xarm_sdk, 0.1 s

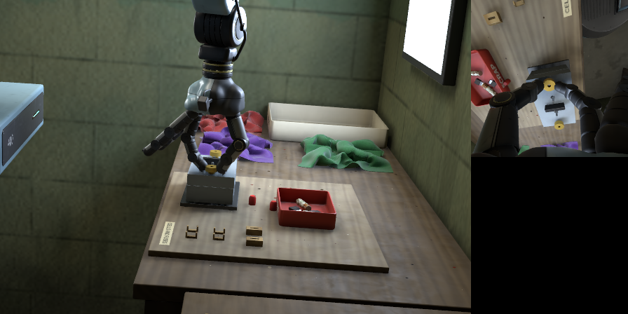R 504 276 905, 1 0 -100, -94 34 0, 18, tips 0 -23 175, 30 127 155, 0 19 177, -30 125 156. Camera 444 -1261 1326, 7 96 -26, 100 -5 7
arm.set_servo_cartesian([504.5, 276.1, 905.1, -179.8, 0.3, -109.8])
arm.set_gripper_position(103)
arm.move_thumb(0.0, -22.6, 175.1)
arm.move_index(30.3, 126.9, 154.9)
arm.move_middle(0.0, 19.0, 177.2)
arm.move_ring(-30.3, 125.3, 156.4)

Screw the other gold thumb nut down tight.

arm.set_servo_cartesian([503.8, 275.5, 905.2, -180.0, 0.5, -136.8])
arm.set_gripper_position(19)
arm.move_thumb(0.0, -9.0, 169.8)
arm.move_index(30.3, 127.7, 154.0)
arm.move_middle(0.0, -1.9, 168.2)
arm.move_ring(-30.3, 126.8, 155.0)
